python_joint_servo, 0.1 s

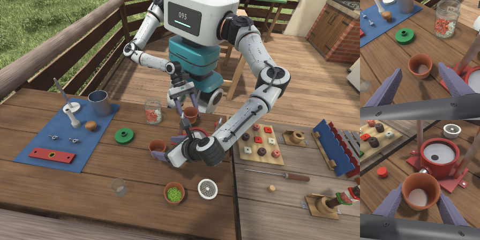R joints 49 4 -90 105 -148 56 33, 292 234 63, 15 69 -71, 95 -31 -10, 70. L joints 78 55 -95 60 138 -75 82, 529 298 114, 0 -71 -71, -100 0 0, 87. Torso joints 379. Base. Camera 764 568 670, -51 -44 -74, -70 71 6
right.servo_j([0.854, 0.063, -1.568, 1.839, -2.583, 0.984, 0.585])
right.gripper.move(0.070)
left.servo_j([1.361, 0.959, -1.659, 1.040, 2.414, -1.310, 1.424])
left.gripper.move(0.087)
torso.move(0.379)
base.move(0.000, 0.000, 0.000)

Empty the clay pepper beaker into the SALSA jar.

right.servo_j([0.829, 0.059, -1.624, 1.798, -2.671, 0.937, 0.542])
right.gripper.move(0.055)
